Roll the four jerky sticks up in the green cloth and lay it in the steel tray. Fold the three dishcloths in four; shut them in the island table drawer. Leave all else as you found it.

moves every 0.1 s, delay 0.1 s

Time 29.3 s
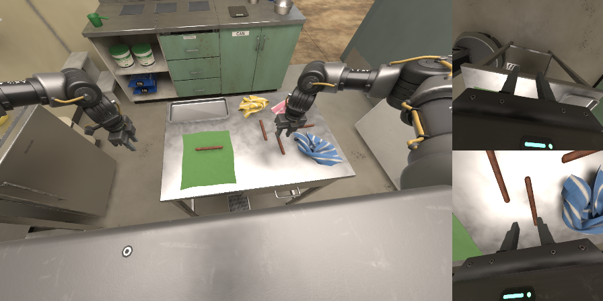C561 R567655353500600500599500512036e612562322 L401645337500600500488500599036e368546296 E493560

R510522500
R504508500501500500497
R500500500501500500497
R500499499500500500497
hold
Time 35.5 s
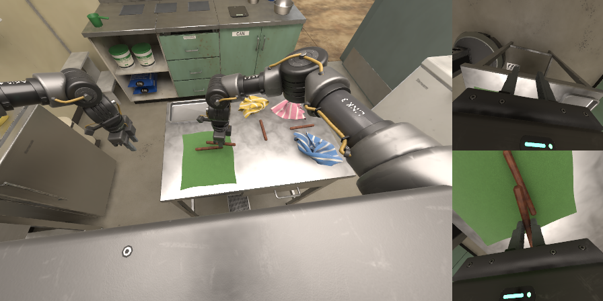C561 R490658346500600500505500600015e543562334 L401645337500600500488500599036e368546296 E493560

R468517495500487500500
R471519497500488500500
R481513498
R493505499
hold
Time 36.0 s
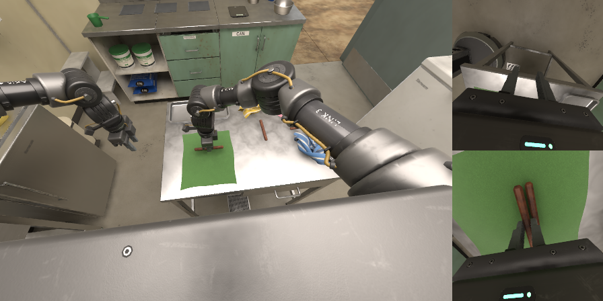C561 R479665345500600500490500599015e530566330 L401645337500600500488500599036e368546296 E493560

hold
hold
R500500500500499500500
R499501500
R499505500
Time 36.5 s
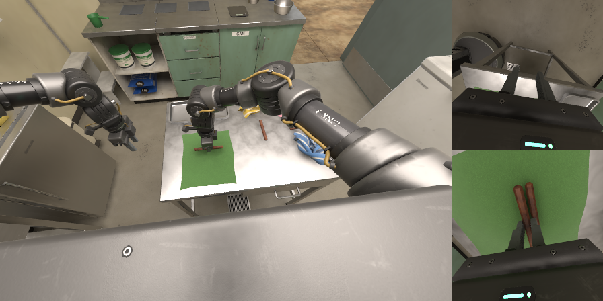C561 R479665345500600500489500599015e530566329 L401645337500600500488500599036e368546296 E493560

R498509500
R498510500
R498507500500500500507
R499503499
hold
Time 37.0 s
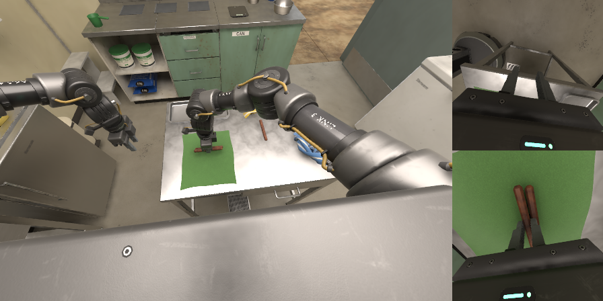C561 R478669345500600500489500599022e528569328 L401645337500600500488500599036e368546296 E493560

hold
hold
hold
hold
R506486502
R511474503500501500500
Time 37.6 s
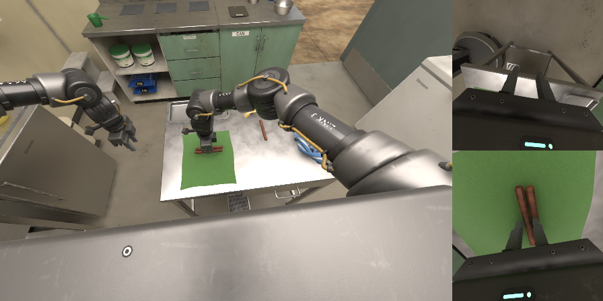C561 R478667345500600500489500599022e529568329 L401645337500600500488500599036e368546296 E493560

R516476505500507500500
R518489504500512500503
R519496506500516500500e520497506
R519497506500516500500e519497506
R520497507500516500500
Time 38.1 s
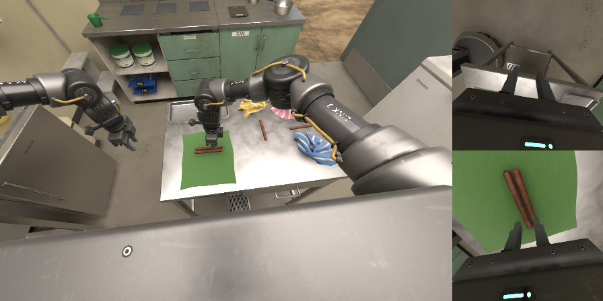C561 R487660348500600501509499600025e539564333 L401645337500600500488500599036e368546296 E493560

R521497507499516500500
R523497509499516500500
R524498509500516500500
R524498509500516500500
R524498510500516500503
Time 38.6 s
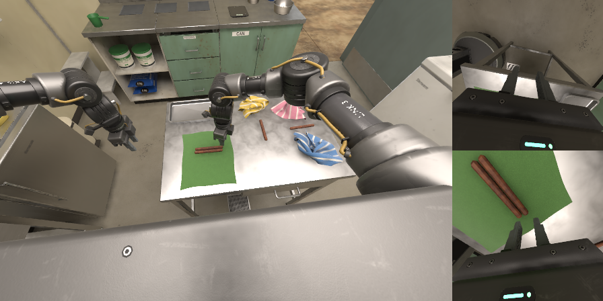C561 R498659352500600500537500593025e550564335 L401645337500600500488500599036e368546296 E493560

R525498510500516500500
R525499511500516500500
R526499511500516500500
R527499511500516500500
R527499512500516500500
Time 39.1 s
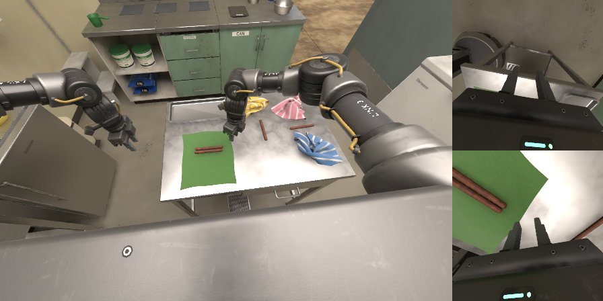C561 R511658357500600500561500579028e562565336 L401645337500600500488500599036e368546296 E493560

R527499513500516500500e520498500
R527499513500516500500e519496500
R526499512500516500503
R526499512500516500500
R526499513500516500500
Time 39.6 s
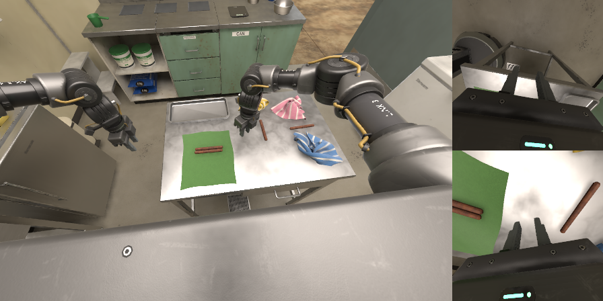C561 R525658364500600500581500559031e572564336 L401645337500600500488500599036e368546296 E493560

R527500513500516500500
R527500513500516500500
R526500513500516500500
R525500513500516500500
R525504513500515500500
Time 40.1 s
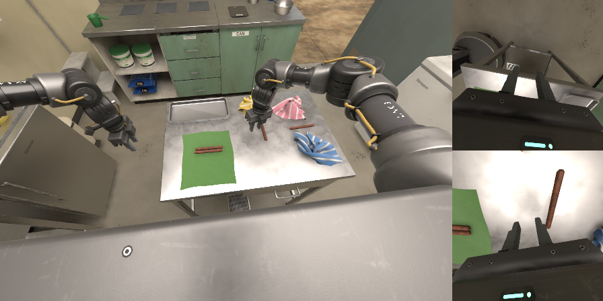C561 R538658370500600500594500533031e580565334 L401645337500600500488500599036e368546296 E493560

R524509514500514500500
R525514516500514500500
R524516516500514500500
R515511510500509500500
hold
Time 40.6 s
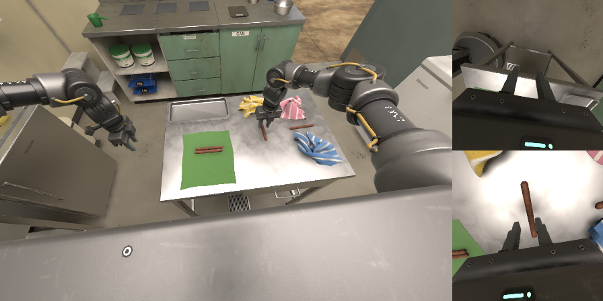C561 R549664377499600500599501511031e582569333 L401645337500600500488500599036e368546296 E493560

R500500500
hold
hold
R500508501
R500516501500500499500
